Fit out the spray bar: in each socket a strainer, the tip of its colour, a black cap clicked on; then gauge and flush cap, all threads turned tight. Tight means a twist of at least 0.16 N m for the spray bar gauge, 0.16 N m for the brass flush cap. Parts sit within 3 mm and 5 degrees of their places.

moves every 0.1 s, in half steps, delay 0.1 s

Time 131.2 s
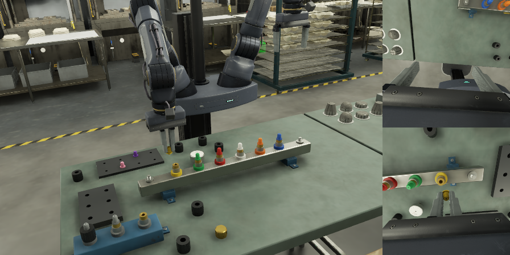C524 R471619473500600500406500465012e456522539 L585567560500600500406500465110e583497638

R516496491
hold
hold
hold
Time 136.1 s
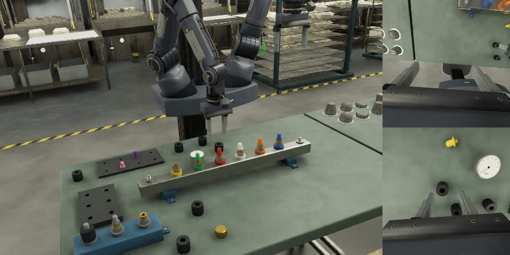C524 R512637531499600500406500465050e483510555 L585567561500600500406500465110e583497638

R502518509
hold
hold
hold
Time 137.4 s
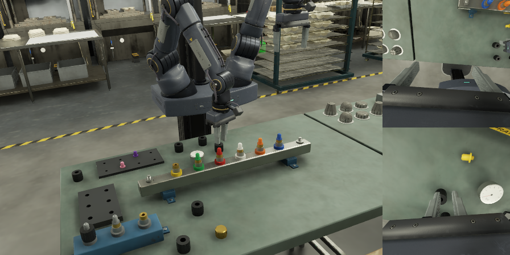C524 R514641524494600505430500429023e482518547 L585567561500600500406500465110e583497638

R501498466506416511500
R501500466505418513500
R501498466503420513500
R502498464501422513500
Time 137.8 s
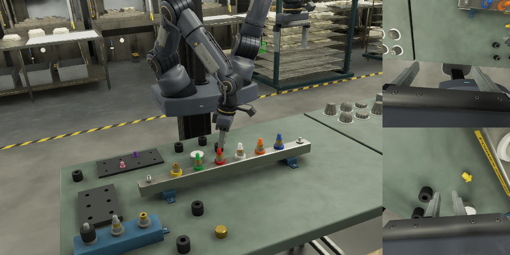C524 R515641517483599503481500402023e483523542 L585567561500600500406500465110e583497638

R502498464497430512500
R503498468496444509500
R502498472496456507500
R503498476499470504500
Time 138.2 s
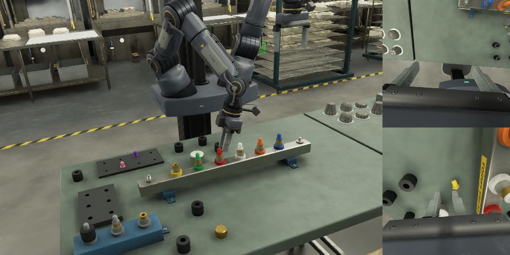C524 R516641510476597492530500405023e485526540 L585567561500600500406500465110e583497638

R502500482500482502500
R501500488
R499500494
R499498496
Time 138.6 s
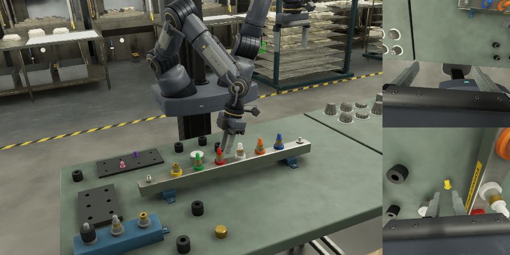C524 R516641505475596488544500410023e485527539 L585567561500600500406500465110e583497638

hold
R500498502
hold
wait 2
R498514502498492500500
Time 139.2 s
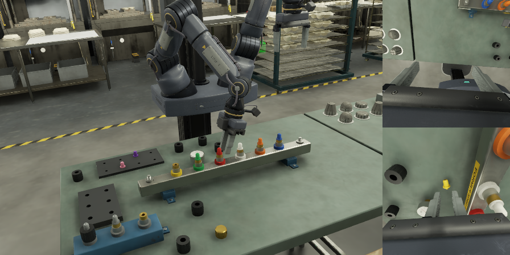C524 R516641505475596488544500410023e485527539 L585567561500600500406500465110e583497638

R498530502496486499500
R500540502495486497500
R500540502495490497500
R498536502498494500500
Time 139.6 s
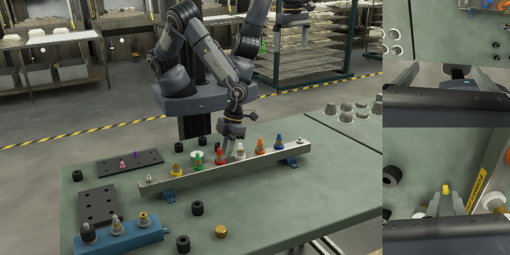C524 R516647505478596484551497414023e487529539 L585567561500600500406500465110e583497638

R498532502500496500500
R500524502
R498518502
hold
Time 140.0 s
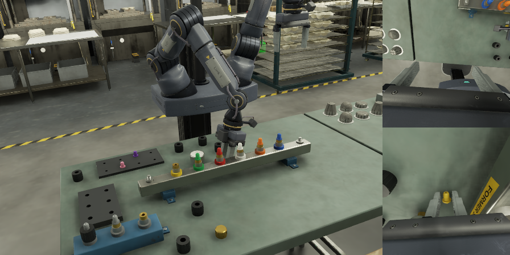C524 R516654505478596483553497415023e490533537 L585567561500600500406500465110e583497638

hold
hold
R500500502500500500485
hold
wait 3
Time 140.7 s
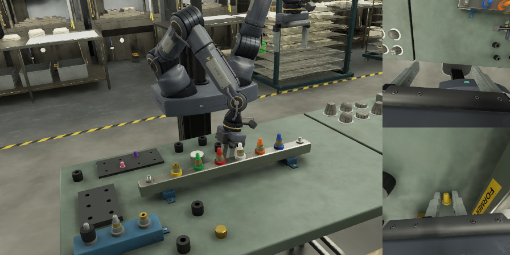C524 R516654505478596483553497415020e490534537 L585567561500600500406500465110e583497638

hold
R498494500
R498488500498500500496
R500474502
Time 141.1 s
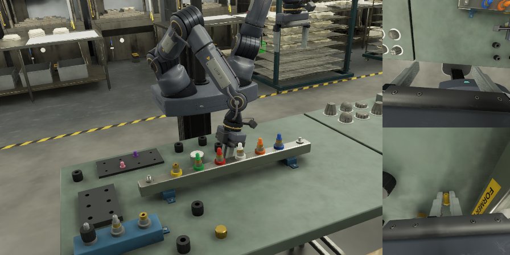C524 R516654505478596483553497415012e490534537 L585567561500600500406500465110e583497638

R500460502
R500450502502500500500
R497444503505502503500
R497454503507502504500
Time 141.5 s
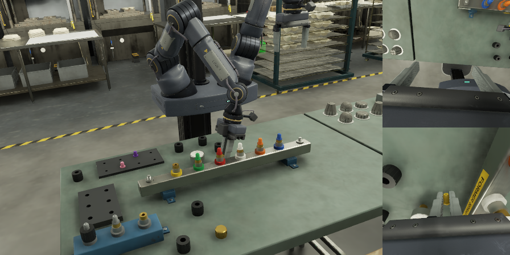C524 R516646505478596483553497415012e487529539 L585567561500600500406500465110e583497638

hold
R498494502
hold
hold
R498490502
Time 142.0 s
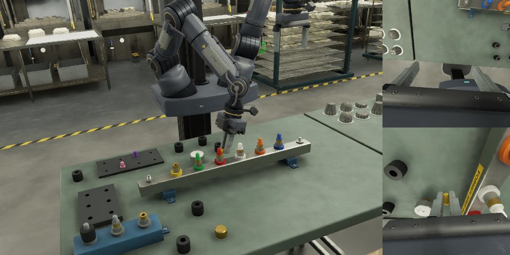C524 R516641505476596486552500415012e485527540 L585567561500600500406500465110e583497638

R498478500
R496466499503504495500
R493458496506510489500
R485452493511516480500
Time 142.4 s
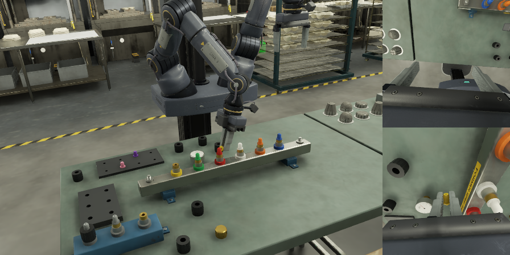C524 R516638505477596487551500414012e483524541 L585567561500600500406500465110e583497638

R482450490512520472500
R477452485516524467500
R474456480516526463500
R470464477515530458500
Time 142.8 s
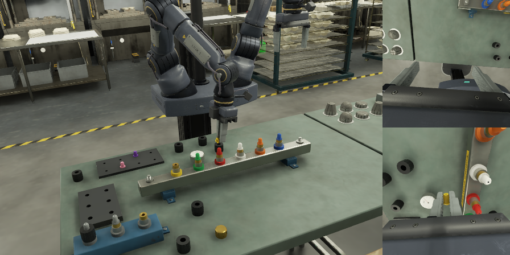C524 R513628503494600497539500408012e467520541 L585567561500600500406500465110e583497638

R469468475514530454500
R467470472511532451500
R466472468509534449500
R466474466505534448500
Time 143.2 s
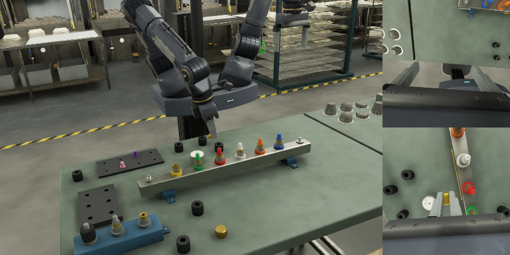C524 R508622498521598505521500402012e447520541 L585567561500600500406500465110e583497638

R465478464502534445500
R463480463499536447500
R461482461497536446500
R460484458493534447500
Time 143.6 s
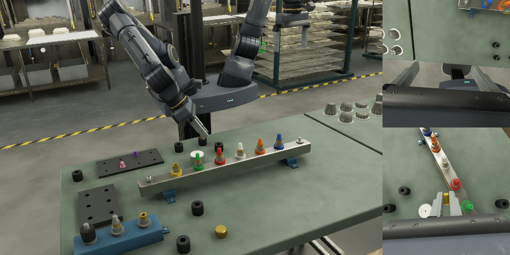C524 R501617491556583498497500400012e426525544 L585567560500600500406500465110e583497638

R456486458489532448500
R454488457487532454500
R454492459487530456500
R455496462486526462500
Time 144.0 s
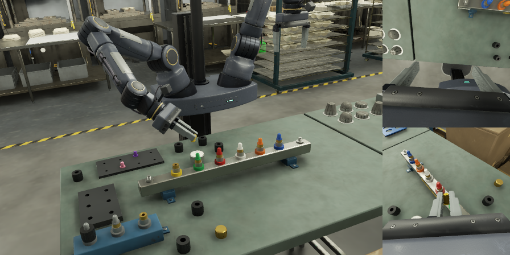C524 R491613480580554475470500405012e405540550 L584567560500600500406500465110e583497638

R453500461485524466500
R456506466486522472500
R463512471488516479500
R474514480492510488500
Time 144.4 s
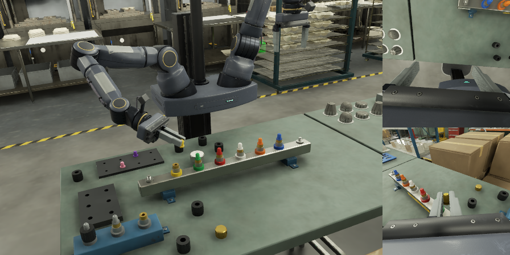C524 R481614472585531456454500411012e391562556 L584567560500600500406500465110e583497638

R484516488
R493516496500502498500
R496512499
R498506502500500500500
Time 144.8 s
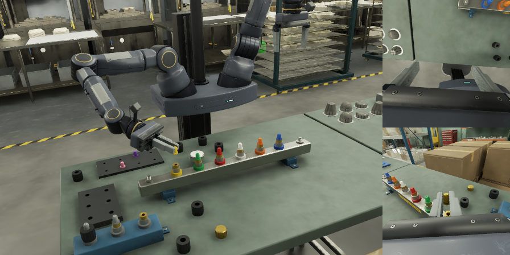C524 R477617469584524452450499413012e389571558 L584567560500600500406500465110e583497638

hold
hold
R502498502
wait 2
R502498502
R503498503
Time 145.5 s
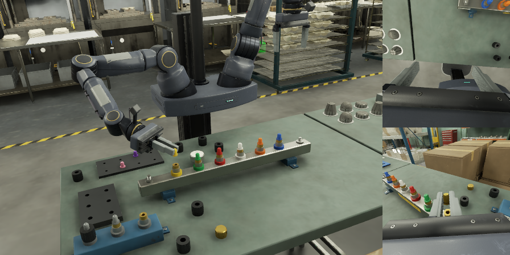C524 R477618469584524452450500413012e389572557 L584567560500600500406500465110e583497638

hold
hold
hold
R500500502
R500504502
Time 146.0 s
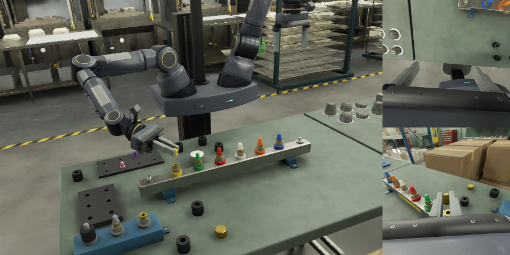C524 R477618469584524452450500413012e389572557 L584567560500600500406500465110e583497638

R502510502
R502510502
R502510502
R500510502
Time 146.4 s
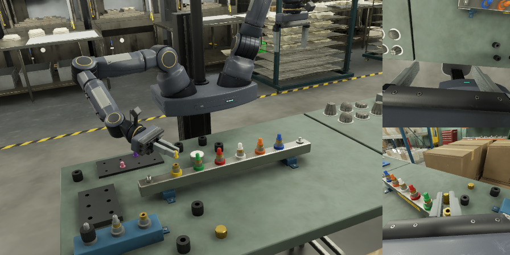C524 R477620469584524452450500413012e389573557 L584567560500600500406500465110e583497638

R502510502
R502510502
R502510502
R500510502
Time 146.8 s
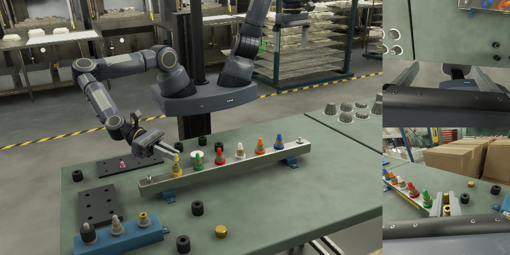C524 R477622469584524452450500413012e389575557 L584567560500600500406500465110e583497638

R500510502
R500510502
R502510502
R502510502
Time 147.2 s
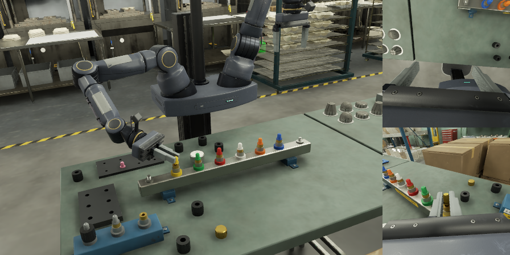C524 R477625469584524452450500413012e389577557 L584567560500600500406500465110e583497638

R502506502
hold
hold
R502500502500500500520
hold
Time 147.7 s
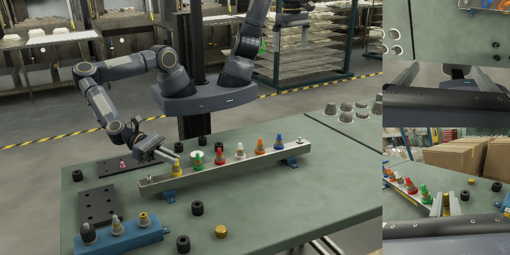C524 R477626469584524452450500413012e389579557 L584567560500600500406500465110e583497638

hold
hold
hold
hold
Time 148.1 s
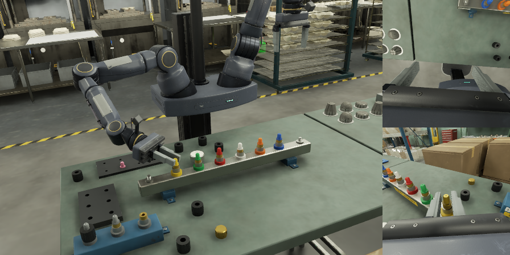C524 R477627469584524452450500413027e389579557 L584567560500600500406500465110e583497638

hold
hold
R492490508
R483482513
R474476517
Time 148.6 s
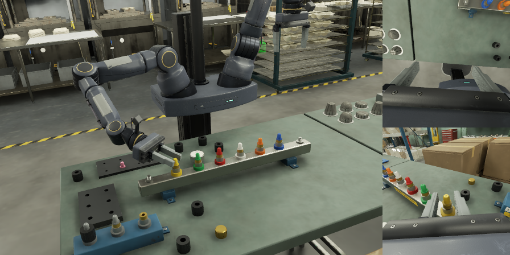C524 R477626469584524452450500413032e389579557 L584567560500600500406500465110e583497638

R469474518500500500518
R468482517
R464492513500500502500
R454500513503504507500
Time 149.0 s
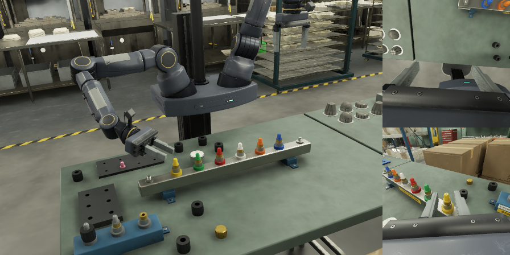C524 R471622472584524452450500413039e386574562 L584567560500600500406500465110e583497638

R438502513507508514500
R424506518514512521500
R418508519519516527500
R412512520524520532500
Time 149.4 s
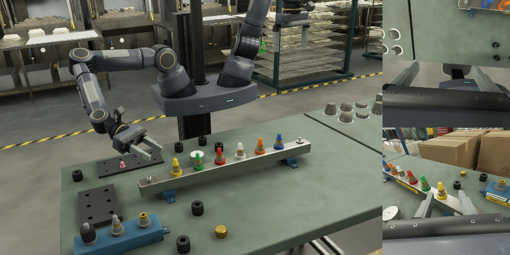C524 R459623475579534449446500416050e384565567 L584567560500600500406500465110e583497638

R409512521527524537500
R409514521531524537500
R411512523533526538500
R411512523537526537500
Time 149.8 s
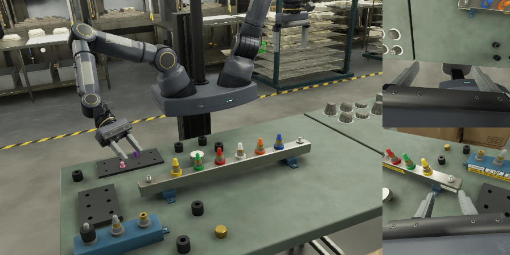C524 R440626479559561447433500426050e390542570 L584567560500600500406500465110e583497638

R408512527539526535500
R406514527542528534500
R405514530542528532500
R408514529543526530500
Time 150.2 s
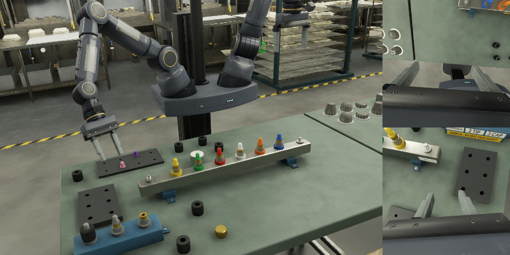C524 R421629484532585458420501440050e405525564 L584567560500600500406500465110e583497638

R410514529541524527500
R414518530540522523500
R415520531537522520500
R424524528532518515500
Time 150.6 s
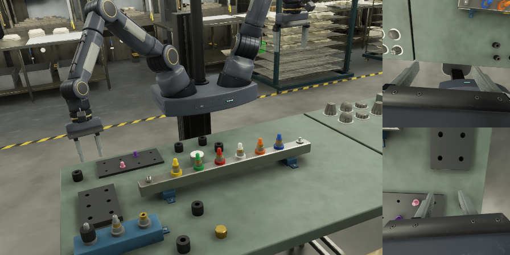C524 R402632489509598481411500455050e415522556 L584567560500600500406500465110e583497638

R436524523524512511500
R453524516515506505500
R466524513507504504500
R481522510
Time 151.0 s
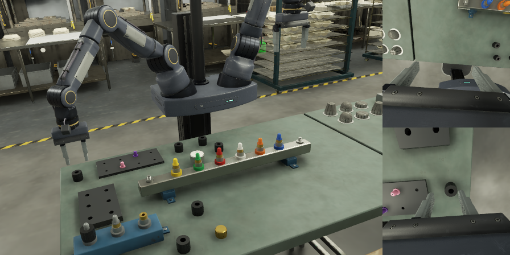C524 R389637493501600498407500464050e415529549 L584567560500600500406500465110e583497638

R493516505
R498508502500500500500
hold
hold
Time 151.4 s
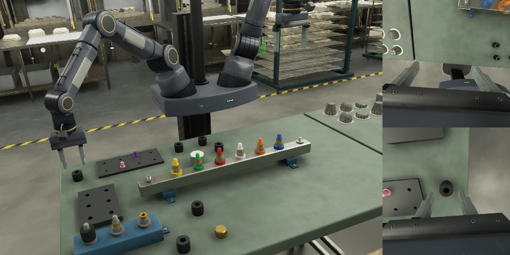C524 R386641494500600500406500465050e414532548 L584567560500600500406500465110e583497638

hold
R501516504
R501536504
R501548504
R502544502
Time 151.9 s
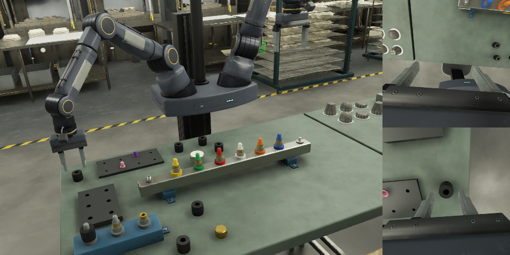C524 R386645495500600500406500465050e413534546 L584567560500600500406500465110e583497638

R502532502
R502522502
R500508500
hold
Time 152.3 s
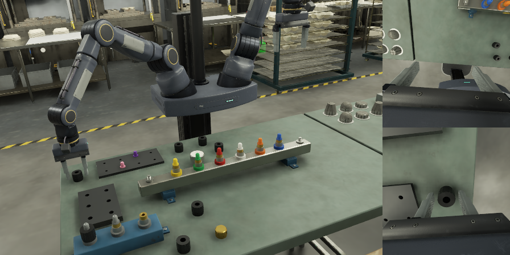C524 R386652495500600500406500465050e412539544 L584567560500600500406500465110e583497638

hold
R502498502500500500472
hold
hold
hold
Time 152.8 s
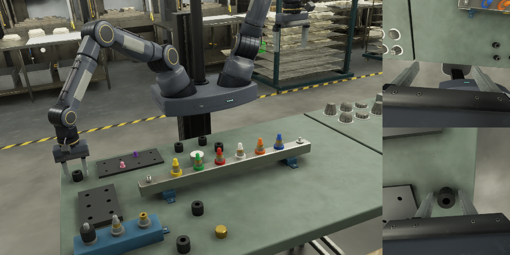C524 R386653494500600500406500465043e412539544 L584567560500600500406500465110e583497638

hold
hold
R502494502
R502478502
R508460502
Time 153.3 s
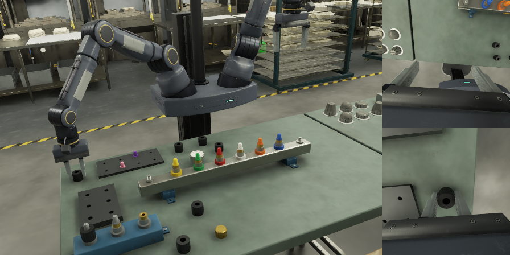C524 R386652494500600500406500465033e412539544 L584567560500600500406500465110e583497638

R526442495
R550432488
R576430480
R593438477
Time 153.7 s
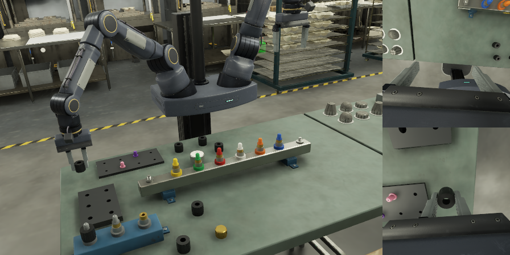C524 R391643493500600500406500465033e416532546 L584567560500600500406500465110e583497638

R604448474
R604456474
R610460473
R610464473
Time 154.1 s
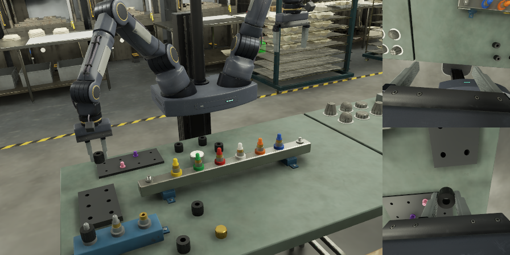C524 R414631487500600500406500465033e426524546 L584567560500600500406500465110e583497638

R610468473
R610472473
R611474471
R610476473
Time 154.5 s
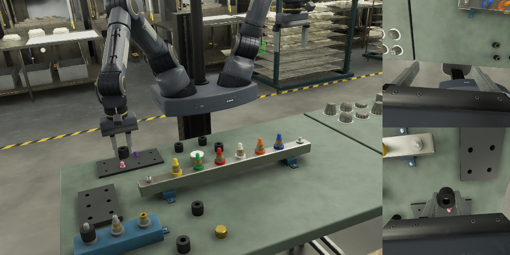C524 R436625481500600500406500465033e436520545 L584567560500600500406500465110e583497638

R613476471
R610480473
R600482475
R593486477
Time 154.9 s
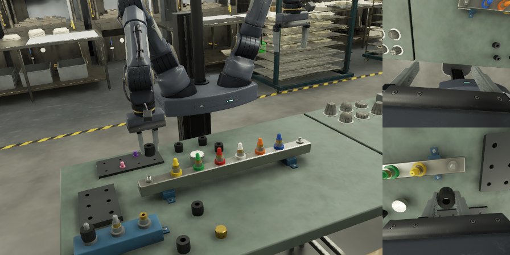C524 R459621475500600500406500465033e446521541 L584567560500600500406500465110e583497638

R574488481
R558490486
R543492491
R528494494
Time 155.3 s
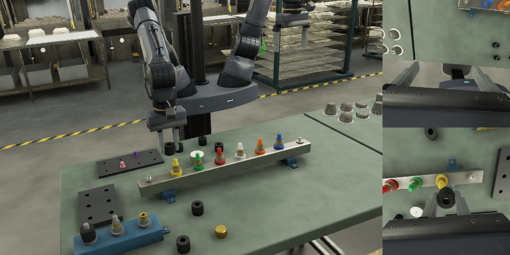C524 R473618471500600500406500465033e455523538 L585567560500600500406500465110e583497638

R513498499
hold
hold
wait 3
R498498502
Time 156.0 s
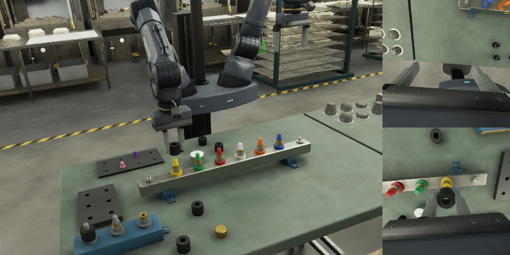C524 R476618470500600500406500465033e457524537 L585567560500600500406500465110e583497638

hold
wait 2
R500516502
R498534500500500502500
R498546500
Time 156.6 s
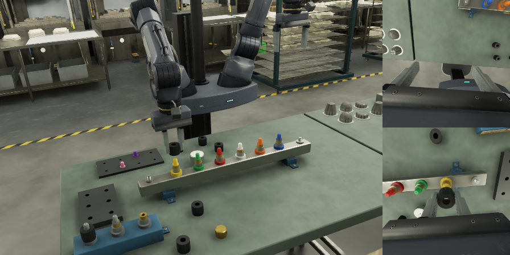C524 R476618470500600500406500465033e457524537 L585567560500600500406500465110e583497638

R500546500
R499542504
R499534504
R500526502
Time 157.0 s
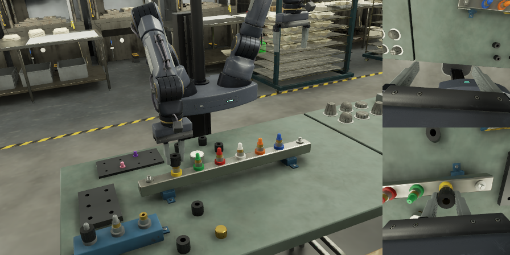C524 R476628469499600500406499465033e458528534 L585567560500600500406500465110e583497638

R500522502
R500522502
R500518502
R498518502
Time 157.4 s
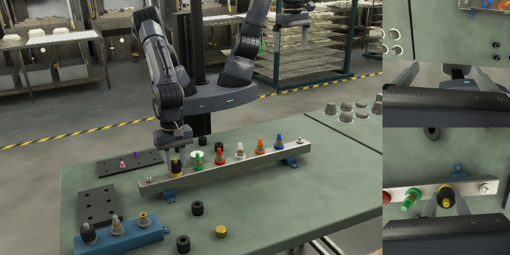C524 R476634470500600500406500465033e458531532 L585567560500600500406500465110e583497638

R498522502
R498524502
hold
R498522502
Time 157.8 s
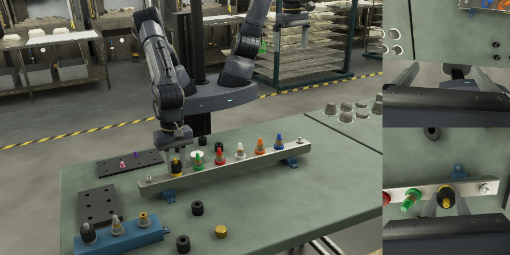C524 R476634470500600500406500465033e458532531 L585567561500600500406500465110e583497638

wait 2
R498512502
R498504502
R498498502
R498496502
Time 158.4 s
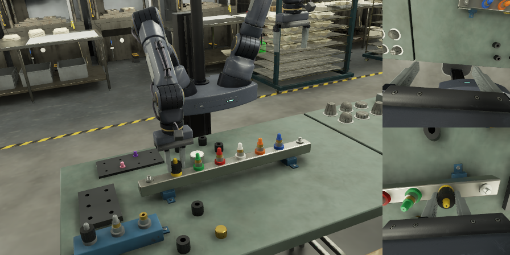C524 R476634470500600500406500465033e458531532 L585567560500600500406500465110e583497638

R498494502
hold
hold
R500498502
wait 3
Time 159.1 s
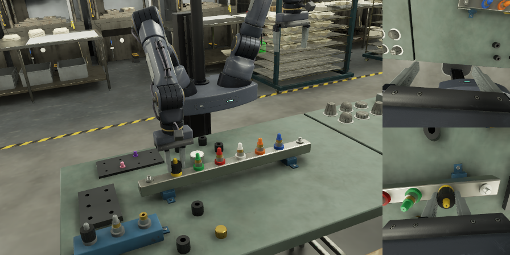C524 R476634470500600500406500465033e458531532 L585567560500600500406500465110e583497638

R500498502500500500517
hold
hold
hold
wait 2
